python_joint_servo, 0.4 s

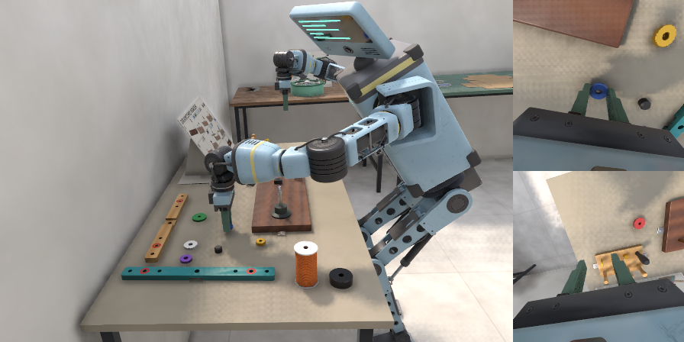R joints 128 71 -77 122 -77 105 -127, 410 -339 212, 0 1 -100, 0 100 1, 46. L joints 111 48 -86 74 83 -85 26, 606 375 28, 0 1 -100, 0 100 1, 30. Torso joints 341. Base. Camera 420 1377 617, 8 -92 -38, -100 -5 -7
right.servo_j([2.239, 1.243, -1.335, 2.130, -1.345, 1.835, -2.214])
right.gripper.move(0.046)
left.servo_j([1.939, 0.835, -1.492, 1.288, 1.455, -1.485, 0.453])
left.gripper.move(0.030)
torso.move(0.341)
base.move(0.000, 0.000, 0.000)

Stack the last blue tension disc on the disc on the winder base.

right.servo_j([2.240, 1.242, -1.335, 2.129, -1.345, 1.835, -2.214])
left.servo_j([2.028, 0.870, -1.476, 1.584, 1.504, -1.600, 0.744])
left.gripper.move(0.000)
